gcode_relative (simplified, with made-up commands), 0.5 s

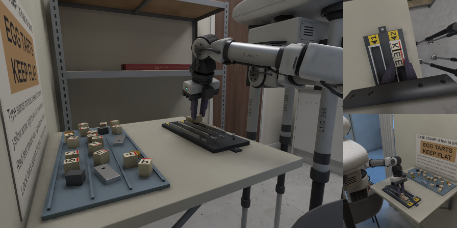R 516 -47 56, -12 -32 -94, -99 1 12, 25. Base. Camera 913 515 194, -45 -87 -20, -88 47 -2

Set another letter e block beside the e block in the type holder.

G91 G1 X0.2 Y-6.6 Z-10.9 A0.0 B0.0 C0.0 S17.0
